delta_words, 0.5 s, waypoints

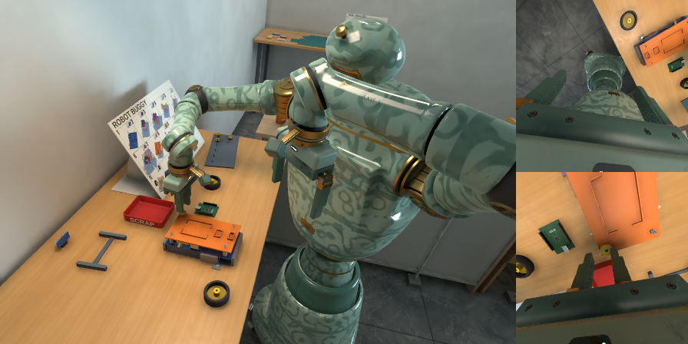R -164 629 704, -1 100 1, -34 0 -94, 27. L 106 378 477, 0 100 0, -55 0 84, 110. Base. Camera 728, 5 57 82, 100 -9 0

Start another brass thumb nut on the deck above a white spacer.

R right 15 up 13 away 181 ccw 24 open 6 L away 1 B500500500
